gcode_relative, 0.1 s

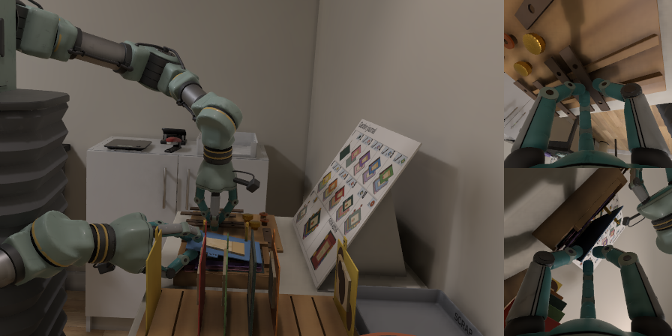R 427 -12 871, 85 52 -14, 0 26 97, 17, tips 0 -18 146, 14 8 146, -14 8 146. L 482 256 831, 2 25 -97, -8 -97 -25, 11, tips 0 17 146, 6 -10 143, -6 -10 143. Base. Camera 414 -905 1168, 12 98 -18, 99 -11 6

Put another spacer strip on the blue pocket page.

T1 G91 G1 X-4.6 Y-3.5 Z-1.9 A-0.5 B0.7 C0.6 S17.4
T2 G91 G1 X0.6 Y-1.5 Z8.5 A0.0 B0.0 C0.0 S0.0
T2 M100 (index) 1.0 0.0 0.0
T2 M100 (middle) -1.0 -1.1 1.1
